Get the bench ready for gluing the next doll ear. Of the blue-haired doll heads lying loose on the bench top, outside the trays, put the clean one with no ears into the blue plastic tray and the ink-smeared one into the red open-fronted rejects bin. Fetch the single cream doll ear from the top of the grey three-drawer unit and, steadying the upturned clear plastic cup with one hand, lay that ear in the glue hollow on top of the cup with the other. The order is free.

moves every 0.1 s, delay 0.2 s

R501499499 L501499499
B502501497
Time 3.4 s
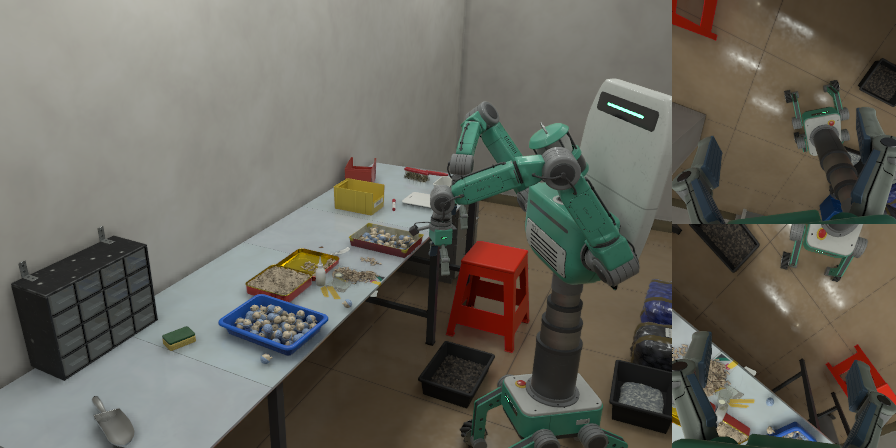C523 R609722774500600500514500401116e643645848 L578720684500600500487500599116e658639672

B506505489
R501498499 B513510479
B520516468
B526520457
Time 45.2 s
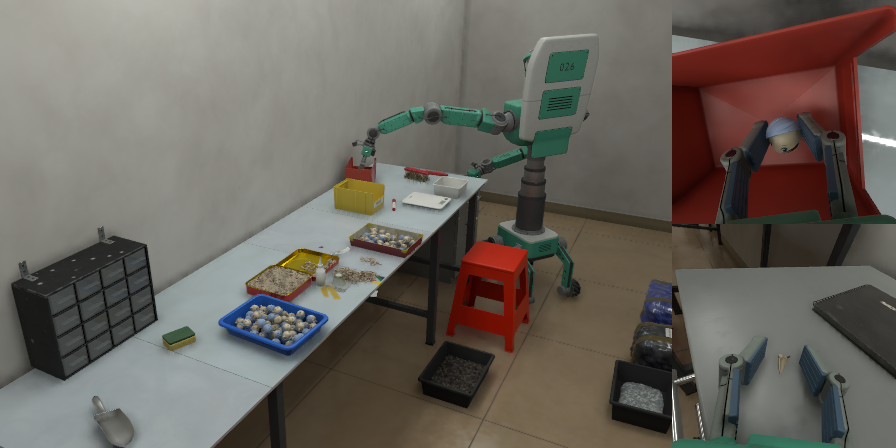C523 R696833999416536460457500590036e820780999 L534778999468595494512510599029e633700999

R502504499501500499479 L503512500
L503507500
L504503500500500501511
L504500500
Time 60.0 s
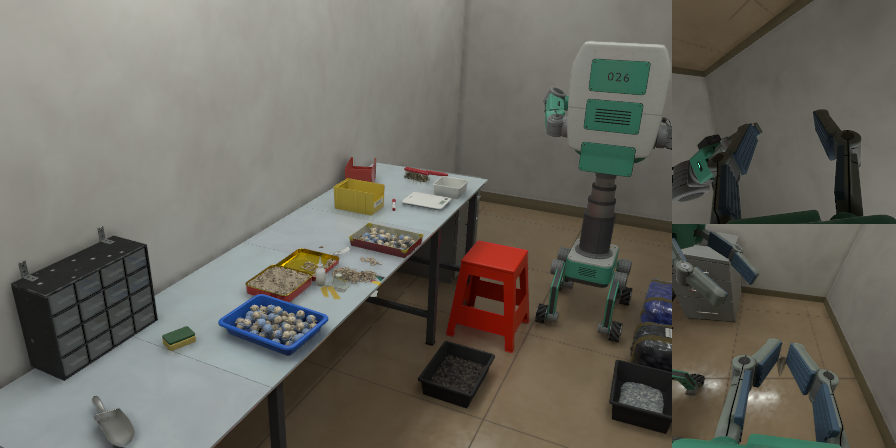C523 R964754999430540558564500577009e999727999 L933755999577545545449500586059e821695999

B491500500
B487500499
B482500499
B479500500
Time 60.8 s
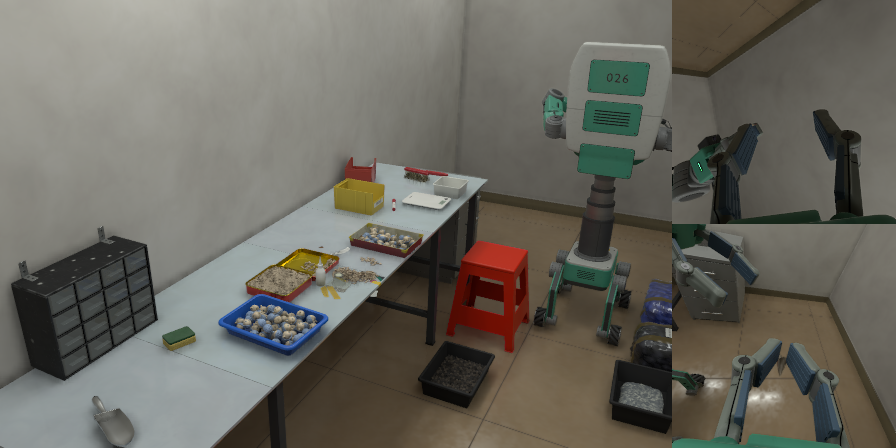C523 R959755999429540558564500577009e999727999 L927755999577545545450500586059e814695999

B463500499
B460500500
B456500500
B453500499
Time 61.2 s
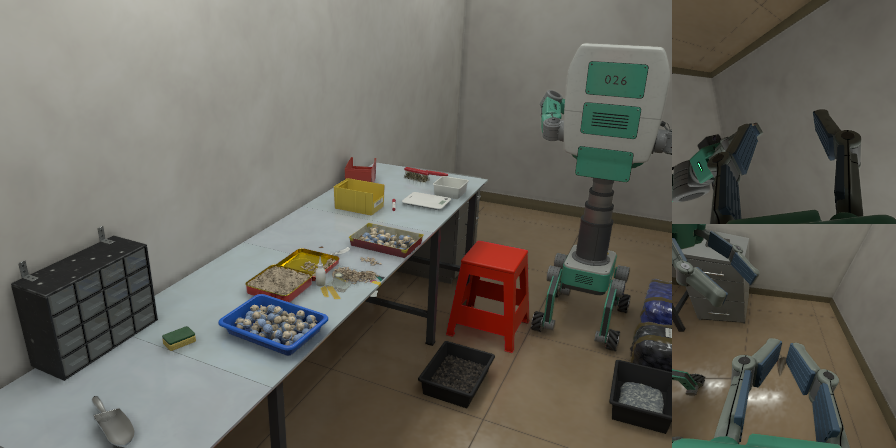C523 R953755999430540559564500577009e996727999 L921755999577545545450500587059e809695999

B450500499
B448500499
B445500499
B442500499
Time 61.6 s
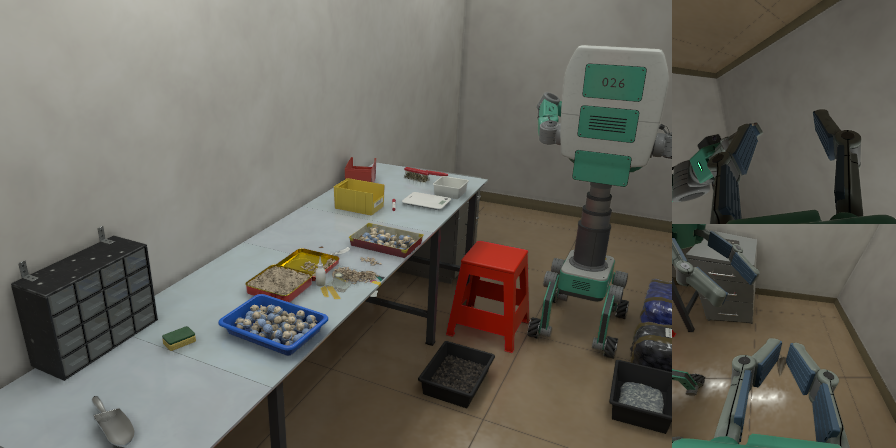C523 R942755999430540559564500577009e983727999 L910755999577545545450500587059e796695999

B439500499
B438500499
B436500499
B434500499
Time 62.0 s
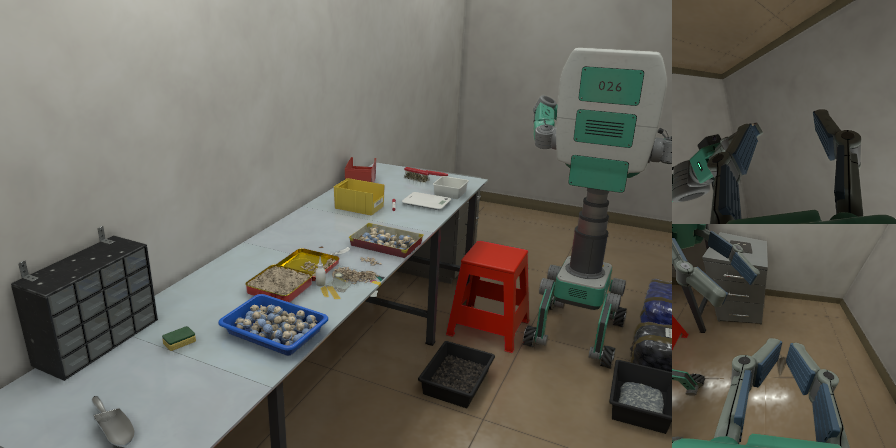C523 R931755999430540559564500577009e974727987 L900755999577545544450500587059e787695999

B432500499
B430500498
B428500498
B427500499
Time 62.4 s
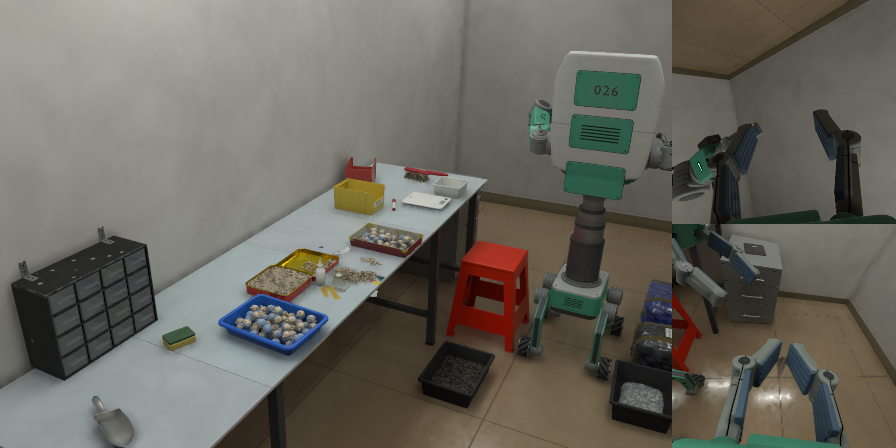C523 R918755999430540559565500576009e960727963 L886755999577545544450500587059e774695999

B425500499
B425500499
B424500499
B422500499
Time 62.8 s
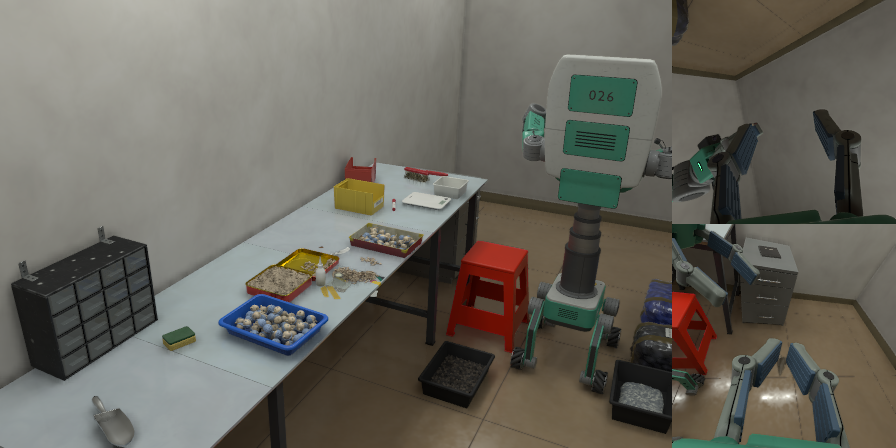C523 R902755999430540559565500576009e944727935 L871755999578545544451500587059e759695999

B421500498
B421500498
B422500499
B422500499
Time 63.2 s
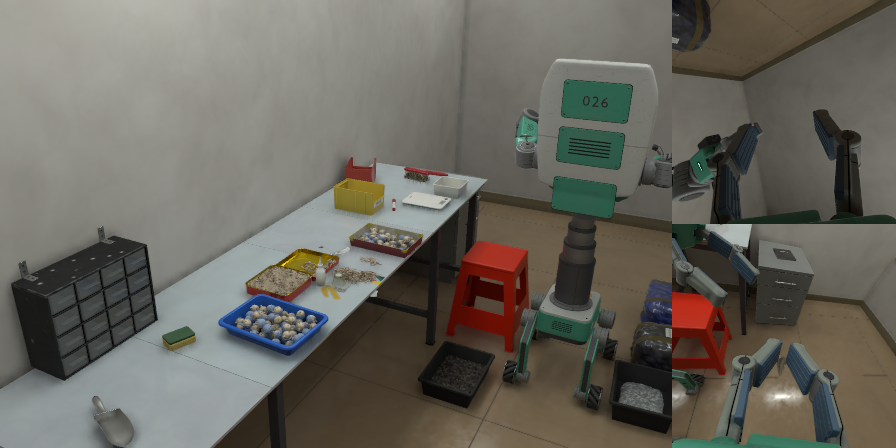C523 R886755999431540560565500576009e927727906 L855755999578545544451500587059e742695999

B421501499
B422501498
B421500498
B422500499
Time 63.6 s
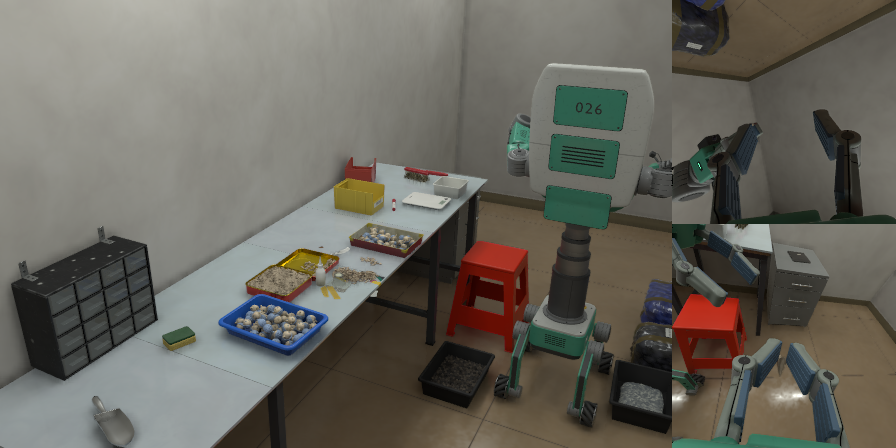C523 R867755991431540560566500576009e906727870 L836755993578545543452500587059e721695999

B423500499
B424500499
B424500499
B426500499
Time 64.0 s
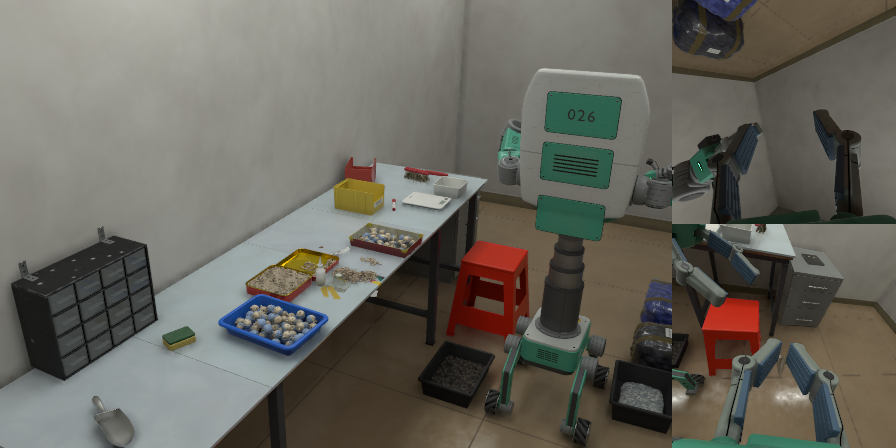C523 R851755963431540560566500575009e889727842 L819755965578545543452500588059e705695972

B427500498
B429500498
B431500499
B433500499
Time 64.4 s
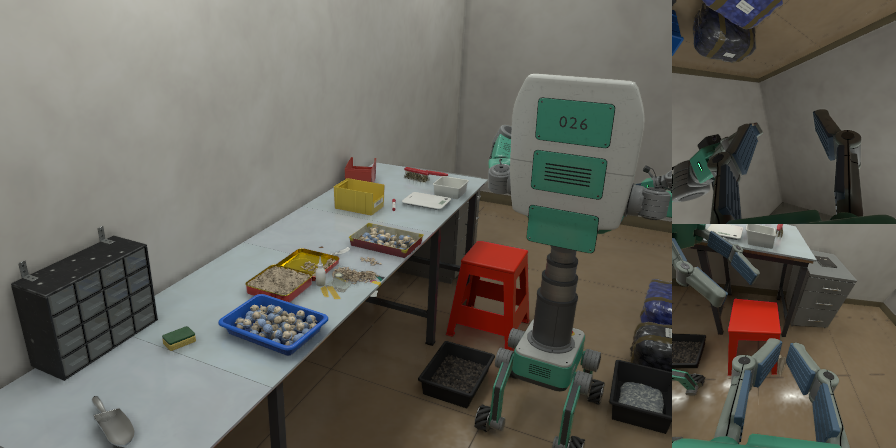C523 R835755935431540561566500575009e873727814 L803755938578545543452500588059e689695945

B434500499
B436500499
B439500499
B441500499
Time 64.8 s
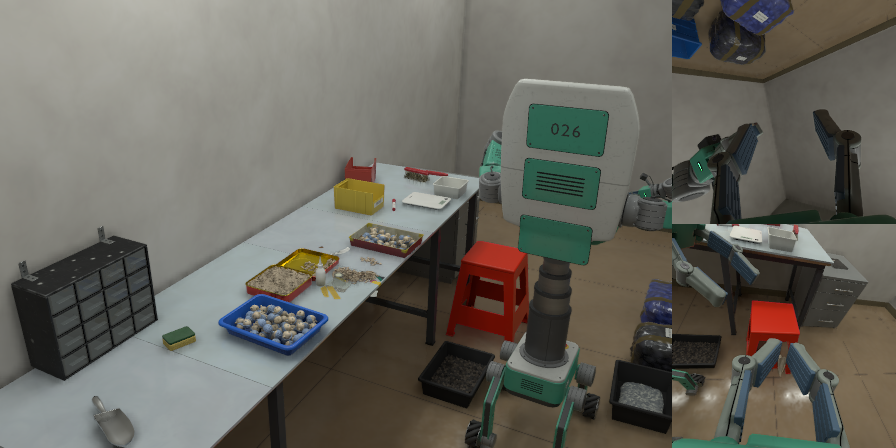C523 R822755914432540561566500575009e862727796 L791755916578545542453500588059e679695927

B443500499
B446500499
B449500499
B452500499
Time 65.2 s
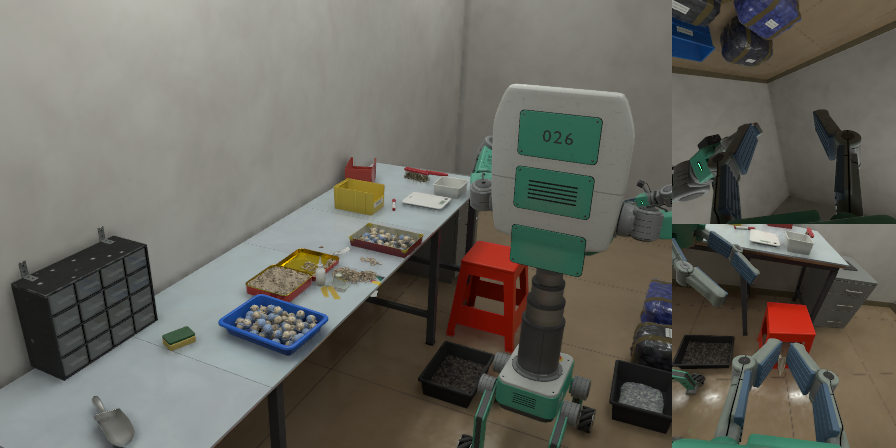C523 R808755889432540561567500575009e845727769 L776755892579545542453500588059e663695901

B455500499
B457500499
B460500500
B464500500
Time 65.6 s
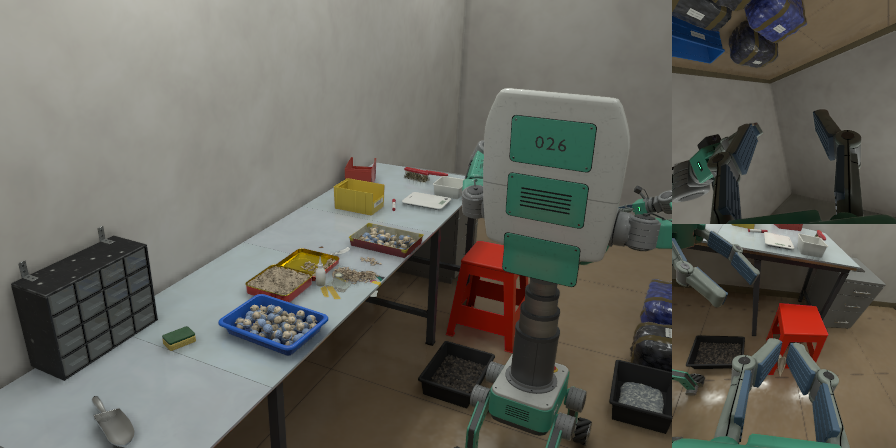C523 R799755874432540561567500574009e837727756 L767755877579545542453500588059e655695888

B468500499
B471500499
B474500500
B477500500
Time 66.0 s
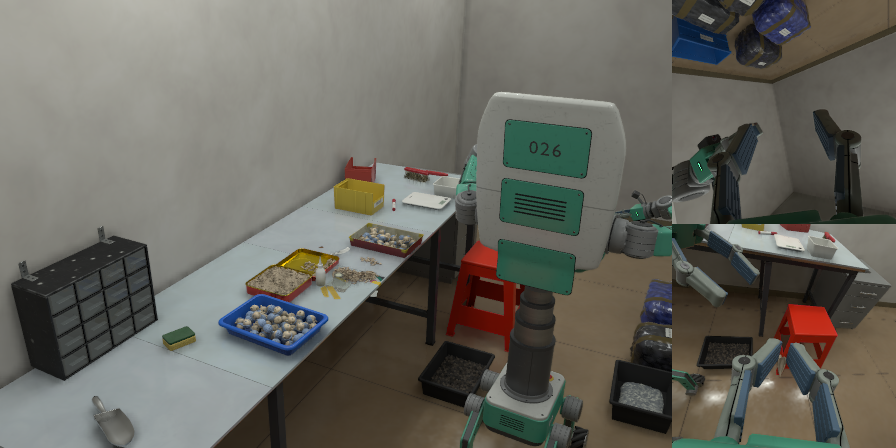C523 R790755860432540561567500574009e829727743 L759755863579545542453500588059e647695875

B480500499
B484500499
B488500500
B492500500
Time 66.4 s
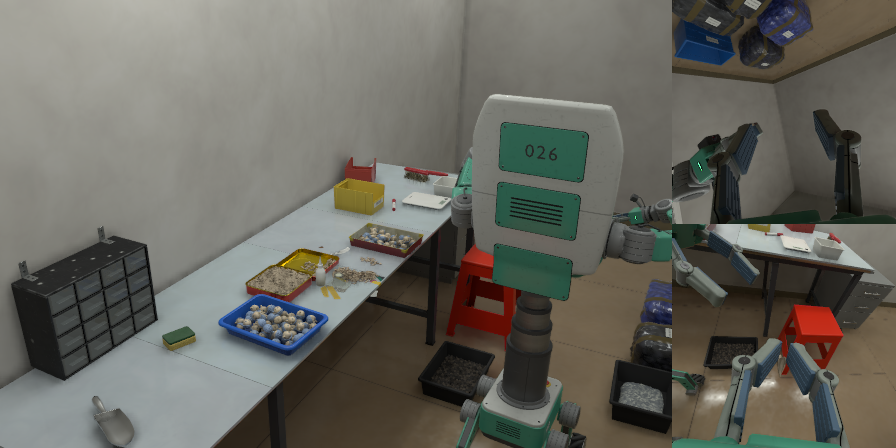C523 R785755852432540561567500574009e824727734 L754755855579545542453500588059e642695867

B495500500
B498501501
B500502505
B500503511
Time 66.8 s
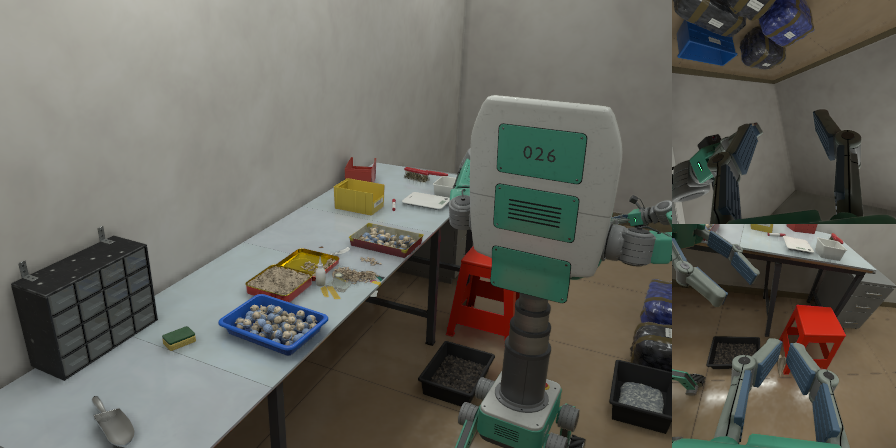C523 R783755848432540561567500574009e822727730 L752755851579545542453500588059e640695863

B499505518
B497507525
B497509532
B496511538
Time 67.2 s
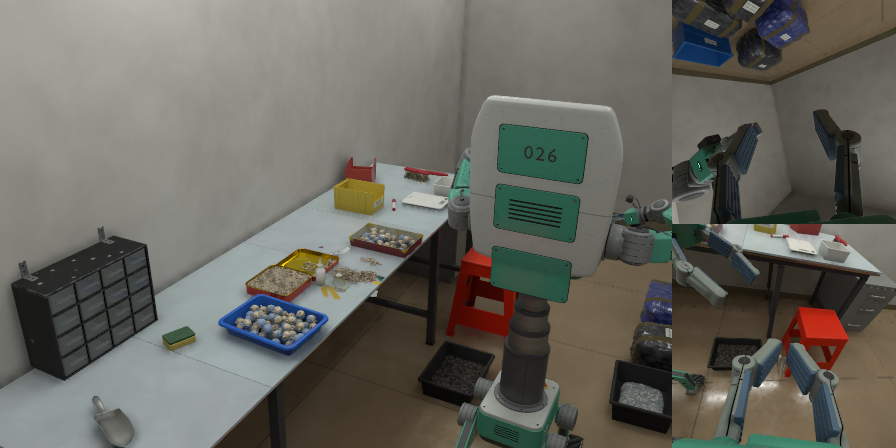C523 R779755852430540559565500576009e820727735 L747755854577545544451500587059e635695863

B496512544
B495514550
B494515556
B493517561
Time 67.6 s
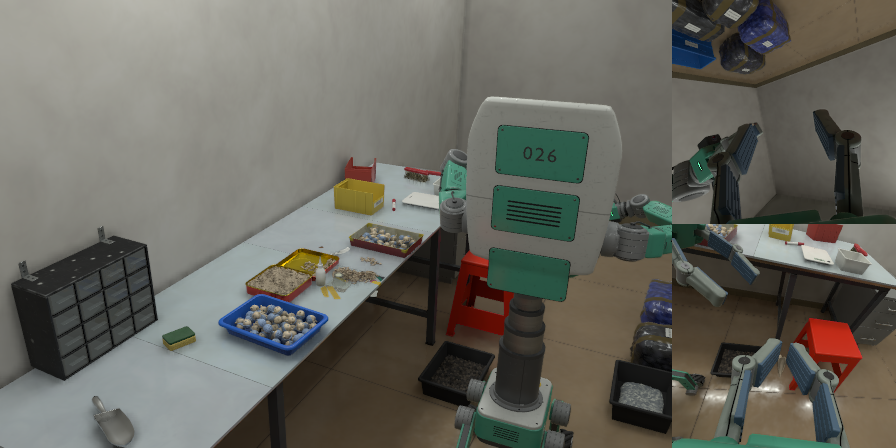C523 R761755864424540551556500583009e815726753 L729755862572545552442500581059e616695859

B493518566
B493519570
B492520574
B492521578
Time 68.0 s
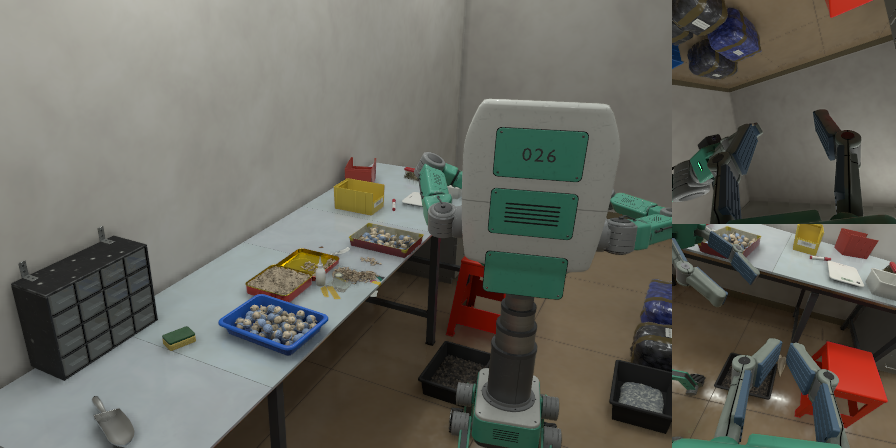C523 R729755879416540537541500591009e802726778 L699755872562545564428500570059e588695848

B491522581
B491523583
B491524584
B491524586
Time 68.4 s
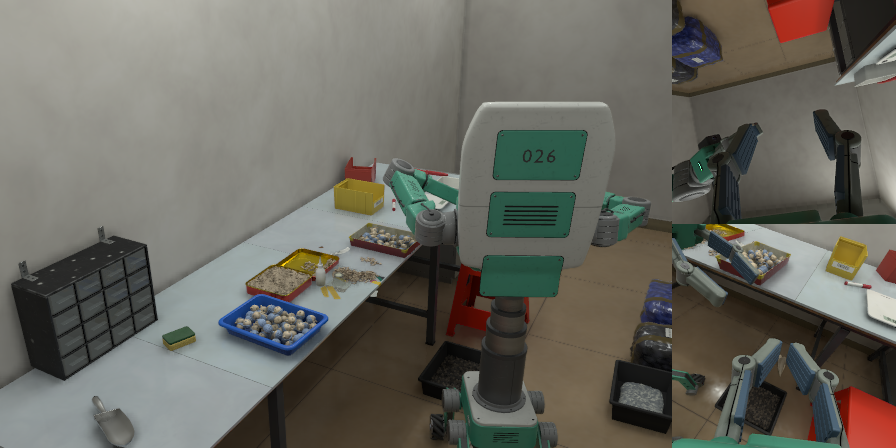C523 R686755889410540517519500598009e780727808 L658755876546545576414500552059e555695828

B490524587
B490523587
B490523587
B491523587
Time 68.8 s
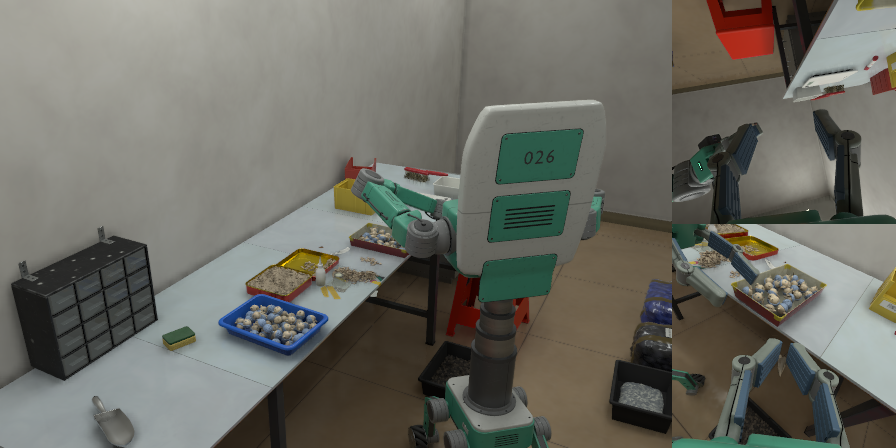C523 R636755889409540494494500600009e747727834 L612755869525545585404500529059e525695797

B491523585
B491523582
B491522580
B492521577
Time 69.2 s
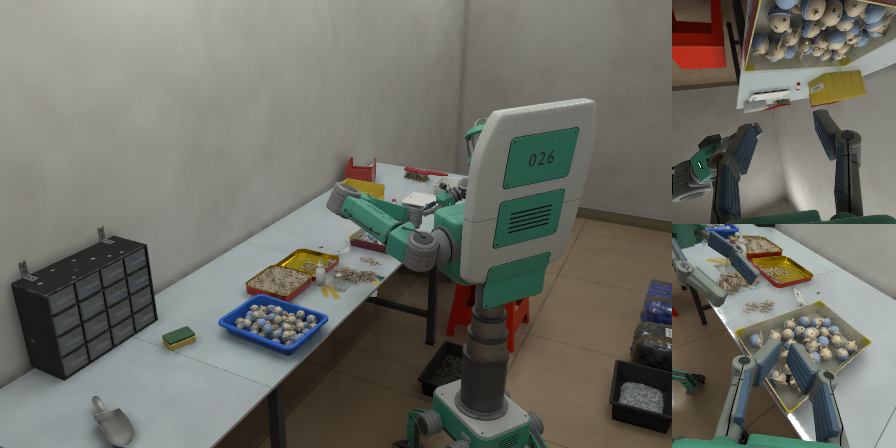C523 R588755877413540471469500595009e709727852 L570755851503545589400500503059e504695759

B492520574
B492519571
B493518566
B494517561
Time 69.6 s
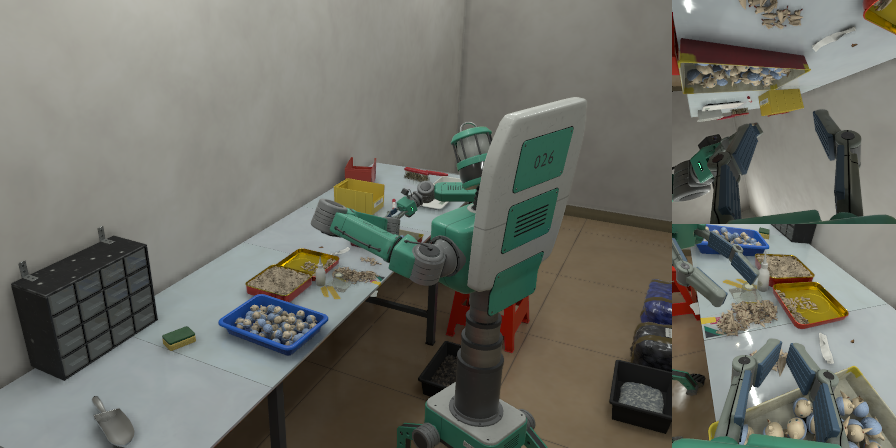C523 R548755855422540452448500585009e672727858 L536755826483545587402500481059e493695722

B494516556
B495514550
B496512544
B496510538
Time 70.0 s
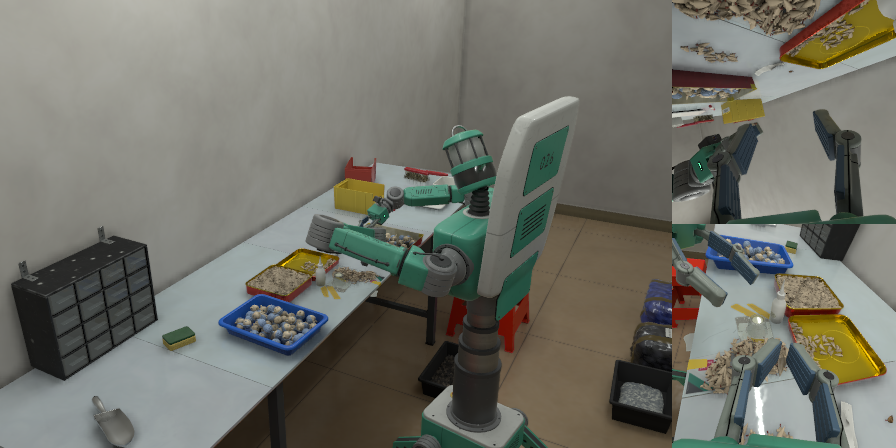C523 R518755829433540437432500573009e636727857 L513755798465545582408500461059e492695684

B497509531
B498507525
B498505518
B499503511
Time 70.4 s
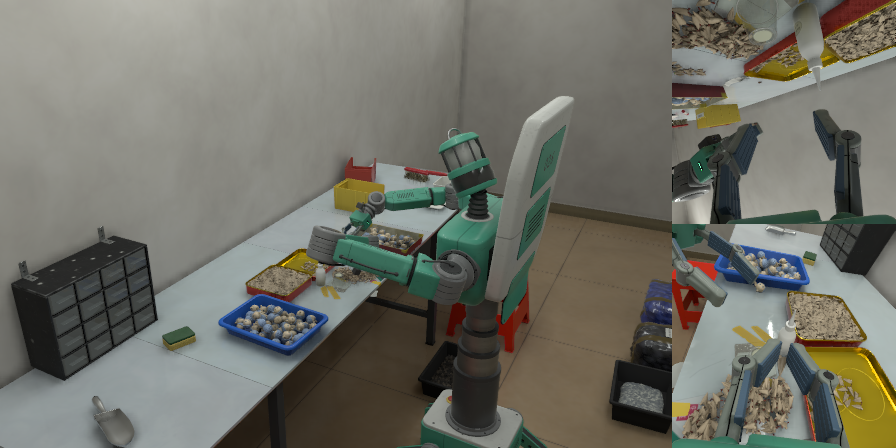C523 R506755814440540431425500566009e624727854 L503755783458545578412500452059e493695671

B500501505
hold
hold
hold
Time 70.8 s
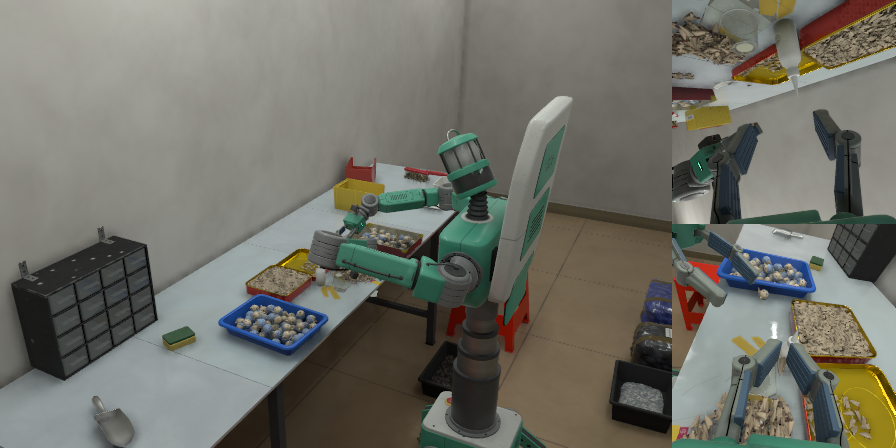C523 R501755808442540429423500563009e617727853 L500755777455545577414500449059e494695664

hold
hold
R501500497 L501503501
R502503496 L502508504
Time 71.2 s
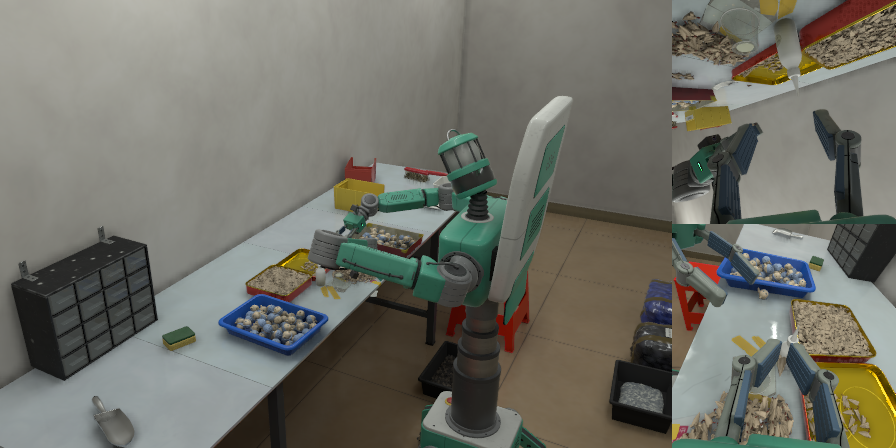C523 R501755809442540429423500563009e618727853 L500755777454545577414500449059e494695665

R503508495 L503517509
R504511494 L504523513
R504513493 L505529516
R505515492 L505532518
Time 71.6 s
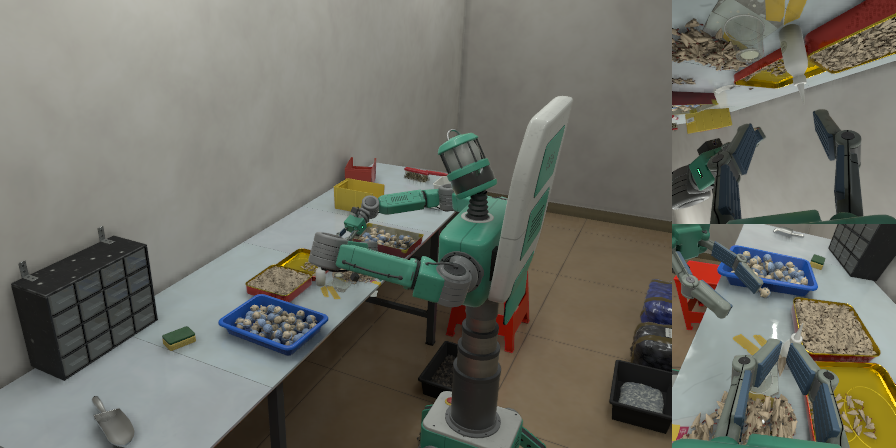C523 R502758807442540429423500563009e618727853 L501761780454546577414500449059e494699668

R505516492 L505533518
R505516492 L504531516
R505515492501501500500 L502528514
R503513492 L499525511
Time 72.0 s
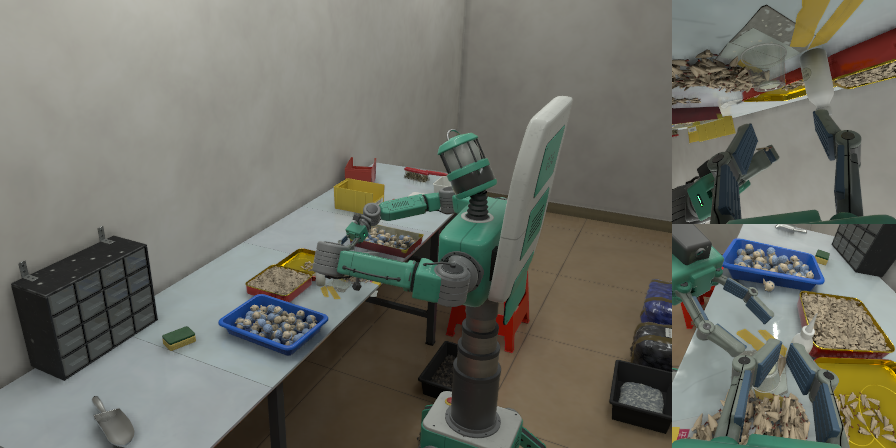C523 R504765805442540429423500563009e619730853 L503775788454545577414500449059e496710677

R501511492e496512496 L497521508
R499511492e495512495 L496518506
R498509492 L497514505
R497508492 L498510503
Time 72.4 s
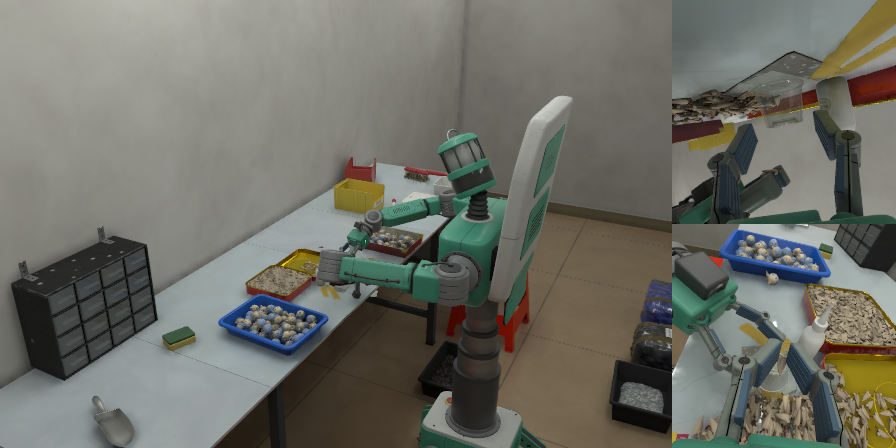C523 R505771802442541430423500564009e619733852 L502785793454545577414500449059e498719682

R496508493 L499506501
R495507494 L500503500500501500485
R496506494500500500500
R497506493 L500499499
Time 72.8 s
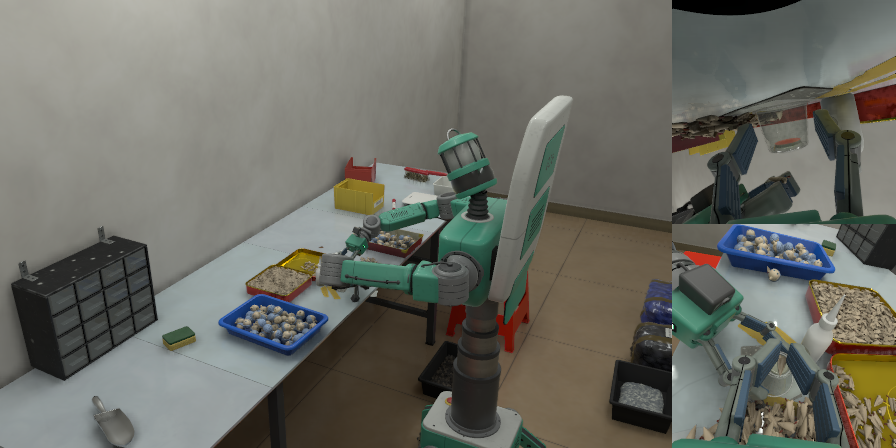C523 R502776799442541430423500564009e616736850 L502790795455545577414500449059e499724684

R498504495
R499502497
hold
R500498498 L500498498501500500496
